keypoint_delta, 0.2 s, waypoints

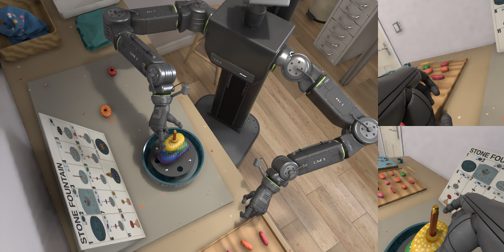R 7 864 426, 46 85 -27, -52 1 -85, 59, tips 14 -9 104, 13 89 104, 6 37 62, -8 34 55, -18 33 50. L 250 1011 237, -50 85 -14, 30 33 90, 20, tips 13 -16 91, 14 -62 91, 5 -37 62, -9 -34 56, -18 -33 50. Base. Camera 1068, 6 88 48, 100 -7 0

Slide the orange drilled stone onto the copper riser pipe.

R499499500503501504499501497t499498499i500501500m500500500r500500500l501500500 L500500500502502504499499496t500501500i500501500m500500500r500500500l500500500 B500500500
